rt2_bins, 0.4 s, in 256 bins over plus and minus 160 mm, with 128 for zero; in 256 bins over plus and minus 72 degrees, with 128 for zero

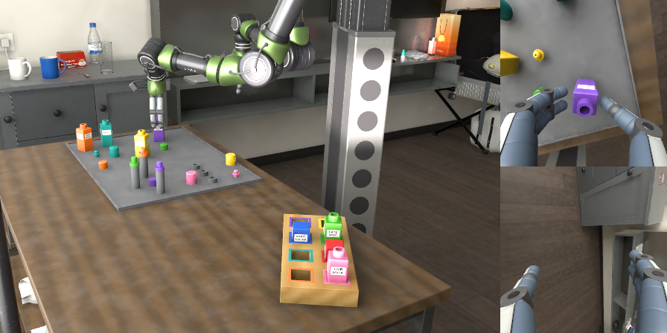R 225 -541 120, 26 -58 -77, 31 -71 63, 126, tips 0 -75 146, 12 74 147, -12 74 147. L 504 -87 72, 0 3 -100, -5 -100 -3, 47, tips 0 33 145, 12 -31 146, -12 -31 147. Base. Camera 430 1627 574, -12 -92 -36, -99 12 2

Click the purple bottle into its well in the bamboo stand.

0 128 128 128 128 128 128 0 128 128 128 128 128 128 128 128 128 128 128 128 128 128 128 182 128 124 128 128 132 128 128 133 128 128 128 128
